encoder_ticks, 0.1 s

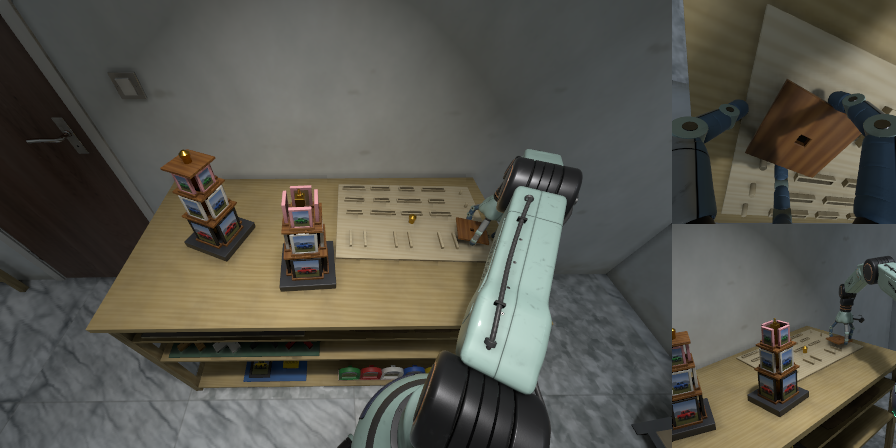R joints 65 69 52 11 60 -115, 285 -597 40, 6 8 -100, 72 69 10, 100, tips 0 -51 148, 56 28 147, -55 27 147. Torso joints 312. Base. Head -34 47. Camera 35 166 764, 56 -38 -74, -56 -83 0
2790,2834,2636,2174,2734,744,100,0,-51,148,56,28,147,-55,27,147,312,0,0,2048,1661,2586

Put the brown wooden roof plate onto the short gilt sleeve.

2791,2821,2641,2173,2742,745,85,0,-51,147,41,23,148,-38,22,148,312,0,0,2048,1662,2586
